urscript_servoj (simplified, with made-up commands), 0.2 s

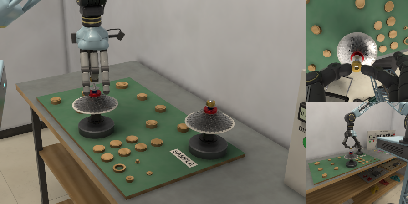R joints 10 53 70 125 -65 55 -167, 433 365 209, -1 0 -100, -4 -100 0, 18, tips 0 -23 158, 30 95 177, 0 18 161, -30 95 176. Torso joints 602. Camera 300 -976 740, 22 88 -42, 97 -24 1
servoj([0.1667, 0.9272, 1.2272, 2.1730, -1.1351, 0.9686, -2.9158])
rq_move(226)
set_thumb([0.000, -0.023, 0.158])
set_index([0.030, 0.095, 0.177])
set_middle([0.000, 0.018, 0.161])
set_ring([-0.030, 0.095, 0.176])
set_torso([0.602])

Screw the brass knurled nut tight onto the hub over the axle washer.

servoj([0.1652, 0.9323, 1.2204, 2.1759, -1.1465, 0.9631, -2.9241])
rq_move(251)
set_thumb([0.000, -0.018, 0.156])
set_index([0.030, 0.094, 0.177])
set_middle([0.000, 0.010, 0.157])
